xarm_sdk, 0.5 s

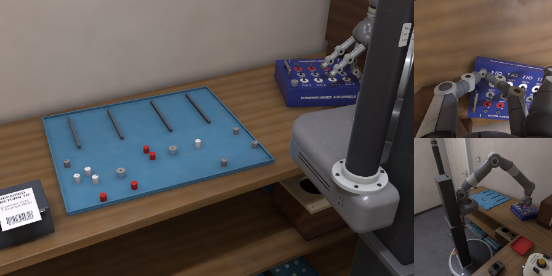R 557 -313 908, 0 4 -100, 14 99 4, 8, tips 0 -17 176, 30 125 157, 0 14 179, -30 125 156. Base. Camera -567 600 1549, 79 -28 -55, -33 -94 0
arm.set_servo_cartesian([557.4, -312.7, 908.4, 177.7, -0.2, 172.2])
arm.set_gripper_position(44)
arm.move_thumb(0.0, -16.7, 175.8)
arm.move_index(30.3, 124.8, 156.7)
arm.move_middle(0.0, 14.4, 178.6)
arm.move_ring(-30.3, 124.7, 156.5)
base.move(0.0, 0.0, 0.0)

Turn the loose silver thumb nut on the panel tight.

arm.set_servo_cartesian([557.3, -312.7, 898.6, 177.7, -0.2, 171.1])
arm.set_gripper_position(43)
arm.move_thumb(0.0, -16.6, 176.2)
arm.move_index(30.3, 124.4, 156.4)
arm.move_middle(0.0, 14.5, 178.5)
arm.move_ring(-30.3, 124.7, 156.4)
